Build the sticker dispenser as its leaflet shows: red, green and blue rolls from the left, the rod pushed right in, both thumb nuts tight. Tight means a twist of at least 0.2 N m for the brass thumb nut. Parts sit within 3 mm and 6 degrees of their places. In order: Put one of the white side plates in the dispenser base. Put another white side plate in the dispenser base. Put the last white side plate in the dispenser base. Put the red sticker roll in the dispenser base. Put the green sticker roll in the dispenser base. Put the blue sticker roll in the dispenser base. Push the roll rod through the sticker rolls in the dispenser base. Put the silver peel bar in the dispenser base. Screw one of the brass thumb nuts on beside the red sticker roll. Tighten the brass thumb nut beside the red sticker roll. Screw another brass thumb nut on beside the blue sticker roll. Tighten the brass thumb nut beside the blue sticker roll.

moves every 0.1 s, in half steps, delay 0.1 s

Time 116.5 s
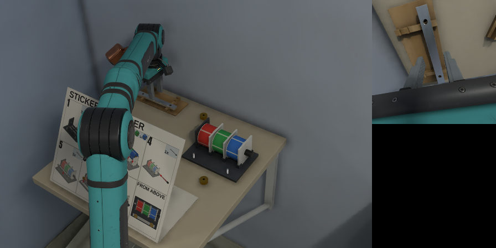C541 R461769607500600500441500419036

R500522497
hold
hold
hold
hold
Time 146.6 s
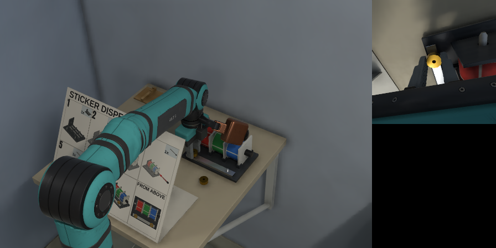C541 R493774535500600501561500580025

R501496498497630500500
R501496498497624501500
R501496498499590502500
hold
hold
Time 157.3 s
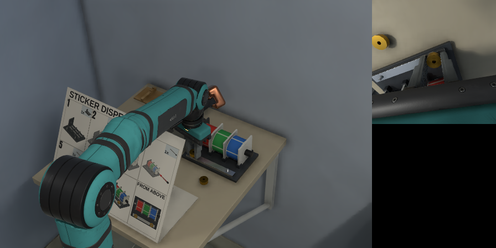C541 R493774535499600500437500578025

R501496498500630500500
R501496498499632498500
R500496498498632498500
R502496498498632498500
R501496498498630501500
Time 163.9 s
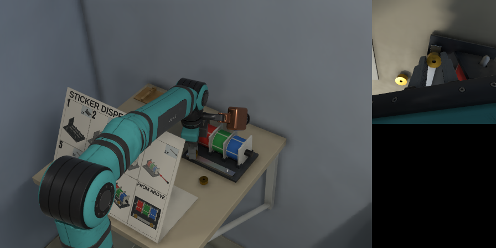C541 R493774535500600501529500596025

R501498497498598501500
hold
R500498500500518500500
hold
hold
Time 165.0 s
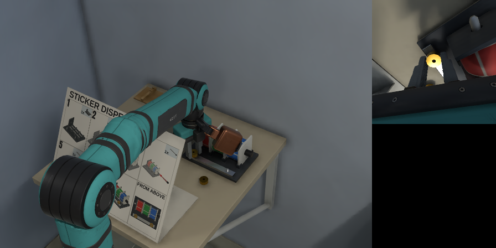C541 R493774535499600500583501556026

hold
hold
R500498500500502500510
R500498500501502498507
hold
hold
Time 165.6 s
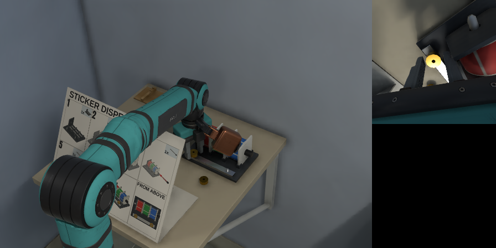C541 R493775535500600500584500554032

hold
hold
R498484499
R500470496502500501500
R505446482505496503500
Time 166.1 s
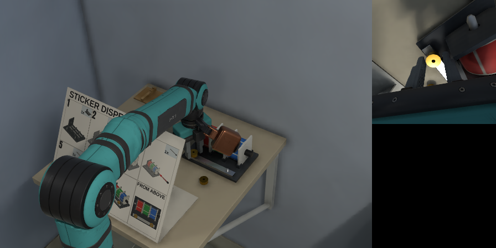C541 R493774535500600500584500553032

R511434460511492509500
R520440426523486516500
R527460397534480525514
R530498391540478530500
R526528404540480531500
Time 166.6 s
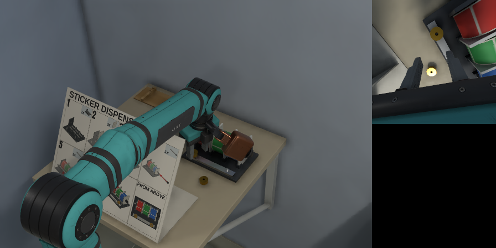C541 R497764523489598513580501561046

R517542431533486525500
R511536455523492517500
R504518474512496508500
R501506488505498504500
hold
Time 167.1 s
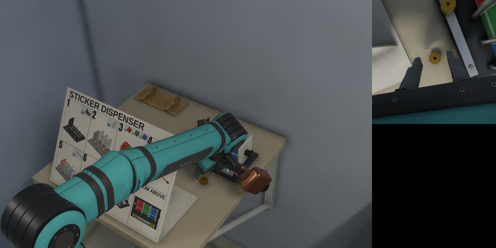C541 R500770511473591530574500567046

hold
hold
R499506498
R499516498
R499532498
R498542499
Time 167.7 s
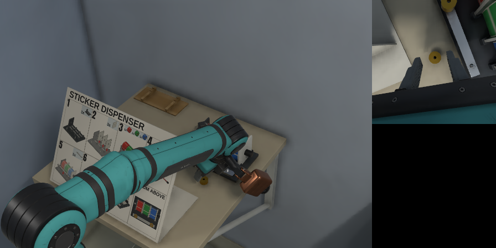C541 R500772511472591530574500567046

R498540499
R498532499
R499518498
hold
hold
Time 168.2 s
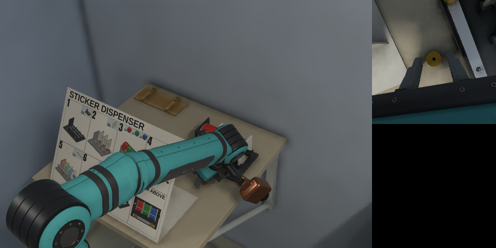C541 R500779511472591530574500567046

hold
R498498499500500500460
R498498499500500500460
R498498499500500500460
hold
hold
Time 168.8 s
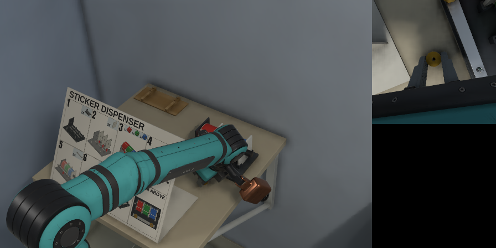C541 R500779511472591530574500567026

hold
R499488498
R501476498
R512460501499500498500
R526448505495500495500
R549436511490500491500
R568432517488500490500
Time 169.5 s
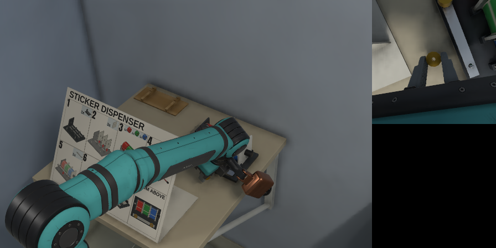C541 R502773511474592529574500567026

R575438523494500494500
R572450524500500500500
R557466520508500507500
R540480514511500510500
R520490509510500508500
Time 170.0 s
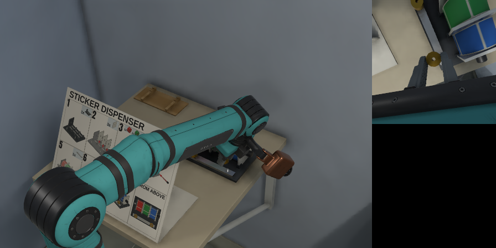C541 R516763516475593527574501567026

hold
hold
R498498499
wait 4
R496498499
hold
hold
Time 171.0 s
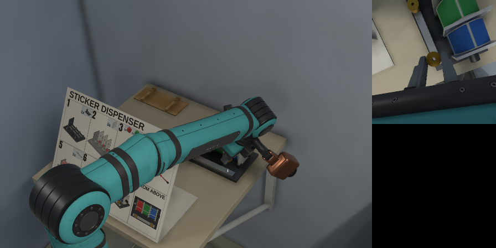C541 R518762517472591530574500567026

hold
R497508497
R496518499
R496532499
R498540499
R498540499
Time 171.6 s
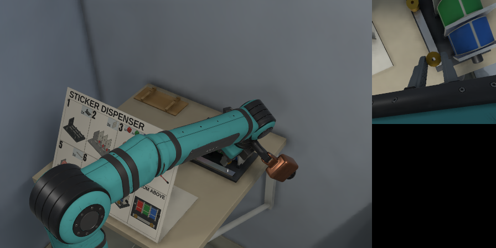C541 R518765517472591530574500567026

R499534498
R498524499
R499516498
hold
hold
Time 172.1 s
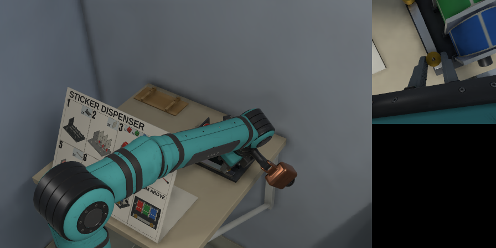C541 R518772517472591530574500567026

hold
hold
R496502499
R496504499
hold
R497502497
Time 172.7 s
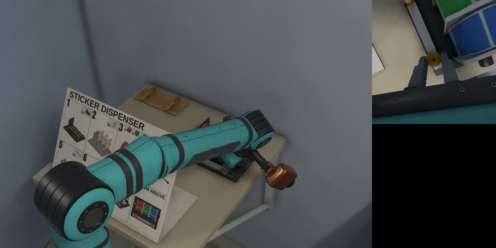C541 R518773517473591531574499567026

hold
hold
R497500497500500500510
R496500499500500500506
hold
hold
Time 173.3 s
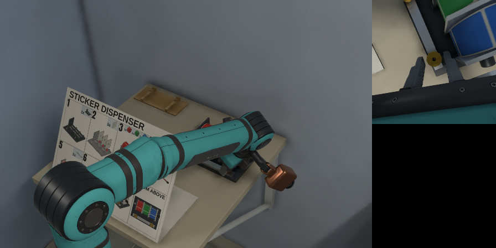C541 R518773517473591531574500567033

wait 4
R501496498
hold
hold
hold
R498498499493500494500
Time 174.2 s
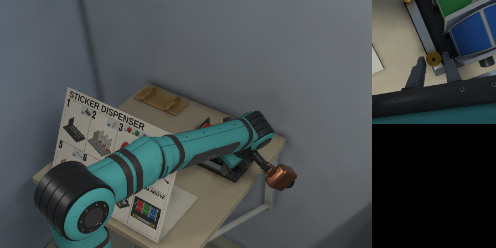C541 R518773517473591530574500567032

R498498499485500488500
R498498499472500475500
R499496497461498465500
R498496499460484459500
R498496499463466461500
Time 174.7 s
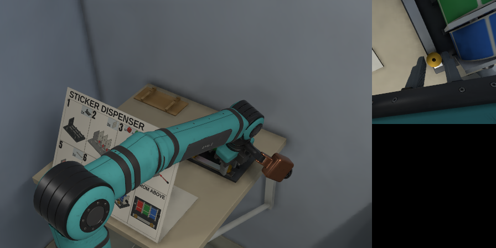C541 R518773517486598515574501568032

R500498500479434470500
R500498500490406484500
R499496498498382494500
R499498498500372500500
R499498498502368499500
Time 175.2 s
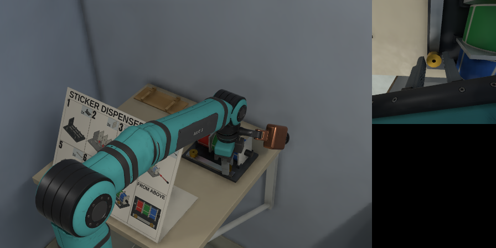C541 R518773517500600500525500597032

R500498498502366500500
R498498498502366500500
R499498498502366500500
R498498499502366501500
R498496499502366501500
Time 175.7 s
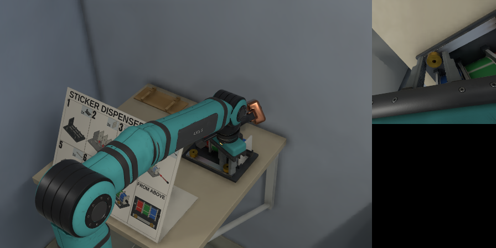C541 R518773517500600500434500576032

R499496499500366500500
R499498498500366500500
R499498498500366500500
R500498498500366502500
R498498498500366502500
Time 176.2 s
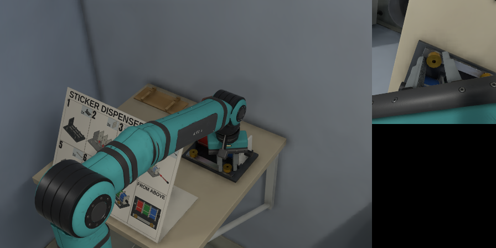C541 R518773517500600500401500489032

R498498500500366502500
R498498499500366500500
R500498500500366500500
R499498499500366500500
R499498498500366500500
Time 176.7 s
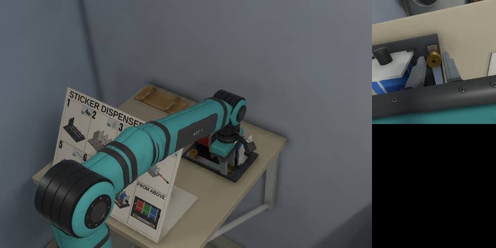C541 R518773517500600500453500412032

R499498498500370500500
R500498498500376500500
R500498500498392500500
R498498500498412500500
R498498499498436499500
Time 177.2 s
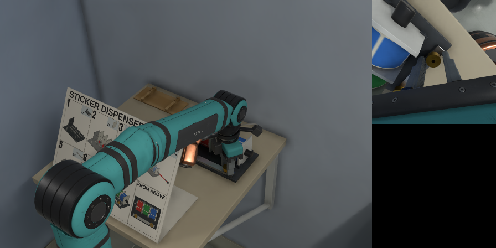C541 R518773517500600500539501408032

R498498499500458500500
R498496499500478500500
hold
hold
hold
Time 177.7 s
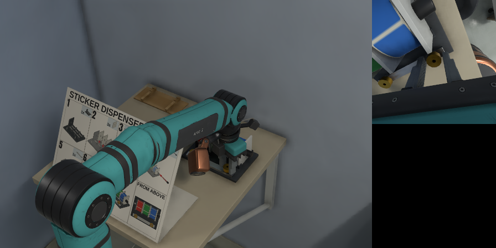C541 R518773517500600500561500420032

R500498497500500500468
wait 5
R498500499
R498500499500508500500
R498502499500546500500
R500502497500590500500
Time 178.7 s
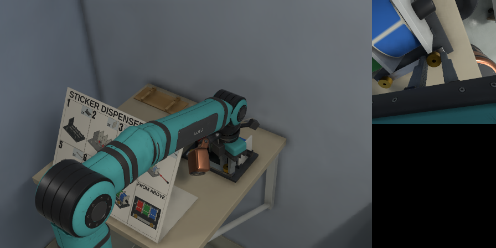C541 R518773517500600500560500420026

R499502497500622500500
R499502497500636500500
R499502498500640500500
R498502498500642500500
R500500498500642500500
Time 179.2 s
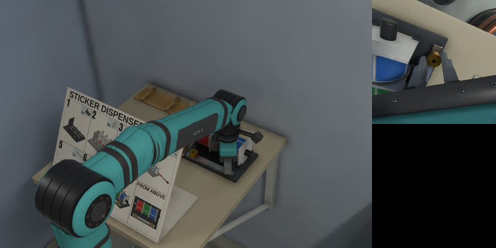C541 R518773517500600500486500401026

R499500498500642500500
R499500498500642500500
R499500499500642500500
R500500497500640500500
R499500497500640500500
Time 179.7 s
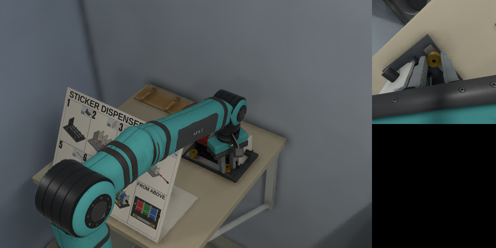C541 R518773517500600500409500460026

R498500498500640500500
R498500498500642500500
R500500498500642500500
R499500498500642500500
R499500498500642500500
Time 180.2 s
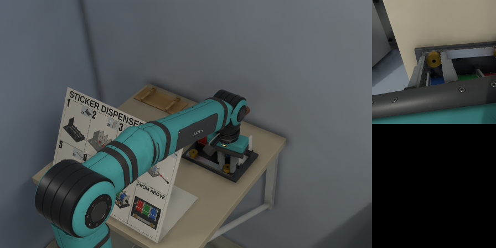C541 R518773517500600500417500556026

R499500499500640500500
R499500497500640500500
R499500497500640500500
R498500498498640500500
R498500498498640500500
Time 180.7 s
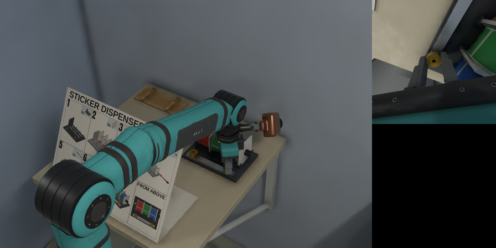C541 R518773517500600501504499600026

R500500498498640500500
R499500498498640501500
R499500498498640501500
R499500499499640501500
R499500497499640502500
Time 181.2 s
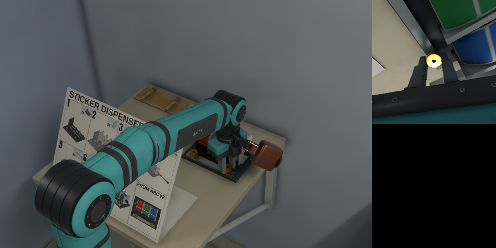C541 R518773517500600500587500550026

R499500497499634502500
R498500498500596502500
R498500498500552502500
hold
hold
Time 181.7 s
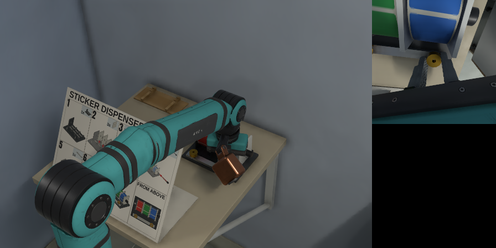C541 R518773517500600500596500471026

hold
hold
R499500498500498500510
R499500498500490500506
R499500498500454500500
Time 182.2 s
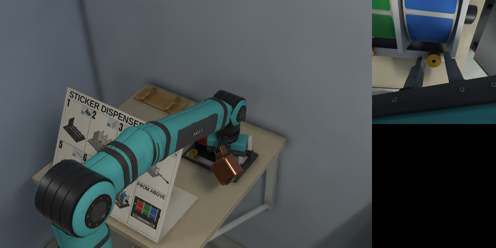C541 R518774517500600500595500470036

R497498499500412500500
R498498499500378500500
R498498498500364500500
R498498498500362500500
R498498499500362500500
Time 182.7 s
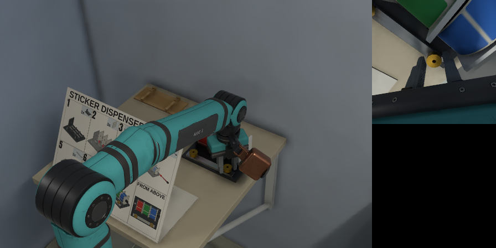C541 R518774517499600500593501538032

R498496499501362498500
R498496499501360498500
R499496498502360499500
R499498498502360499500
R499498498502362499500
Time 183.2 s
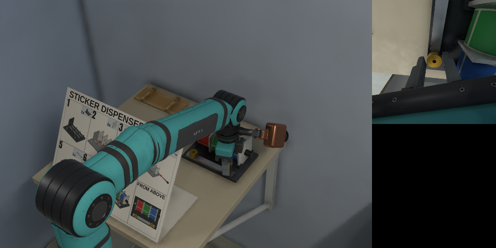C541 R518774517500600499518501598032

R500498498502362500500
R500498498502362500500
R498498499502360501500
R498498499502360501500
R499498499500360500500
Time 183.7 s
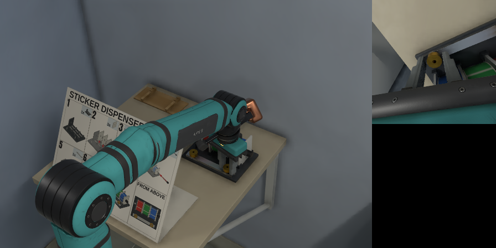C541 R518774517500600500426500568032

R499498498500362500500
R499498498500362500500
R500498498500362502500
R500498498500360502500
R500498500500360502500
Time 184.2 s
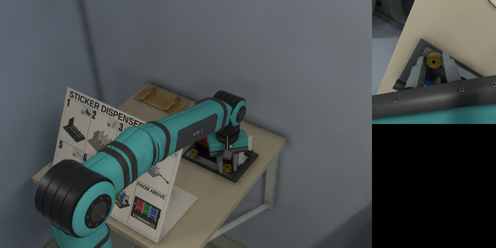C541 R518774517500600500403500474032

R498498499500360500500
R498498499500362500500
R499498499500362500500
R499498498500362500500
R499498498500368500500
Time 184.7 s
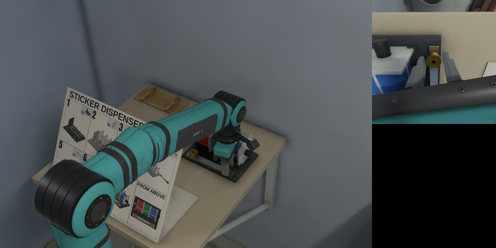C541 R518774517500600500470500405032

R498498498500406500500
R498496500498448500480
hold
R500498498498504500500
R500498498500546500500
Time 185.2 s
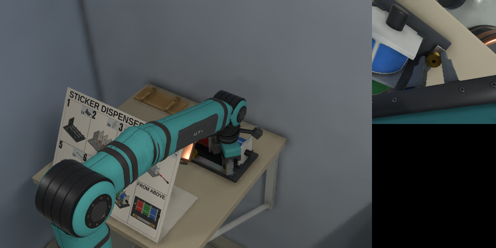C541 R518774517500600500522500402026

R500498498500590500500
R500498498500624500500
R500498498500636500500
R500498498500640500500
R499498498500640500500
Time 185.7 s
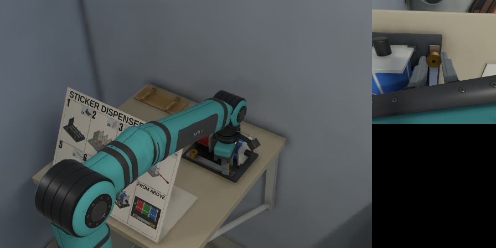C541 R518774517500600500455500411026

R499498498500640500500
R500498497500640500500
R499498497500640500500
R499496497500640500500
R498496498500640500500
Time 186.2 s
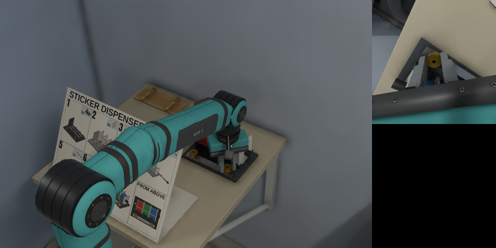C541 R518774517500600500400500491026

R498496498500640500500
R500496498500640500500
R499496498498640501500
R499496498498640501500
R499496499500638500500
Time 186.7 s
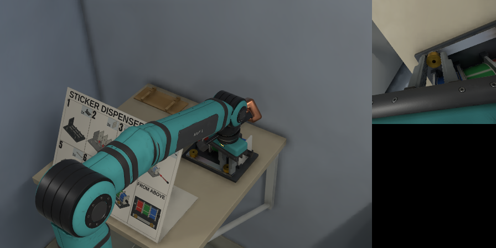C541 R518774517500600500432499573026

R499496497498638499500
R499496497498638499500
R498496498498640500500
R498496498498640500500
R498496499498640501500
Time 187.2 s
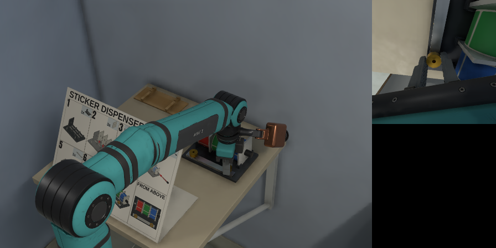C541 R518774517500600501535500594026

R499496498498638501500
R499496498498638501500
R498496499499638502500
R498496499499640502500
R499496497499632502500
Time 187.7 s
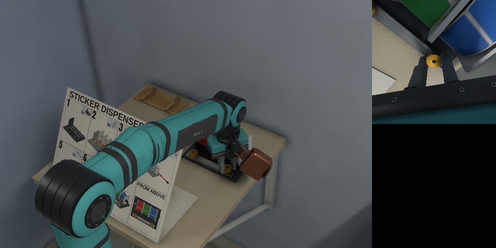C541 R518774517500600501598500521026

R498496498500596502500
hold
hold
hold
hold
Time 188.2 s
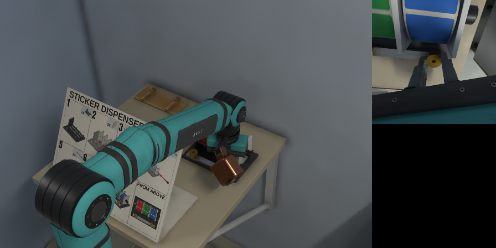C541 R518774517500600501595500470026

hold
R499496498498500501510
R499498498498492501506
R499498498500454500500
R498500501500412500500
R498498499500378500500
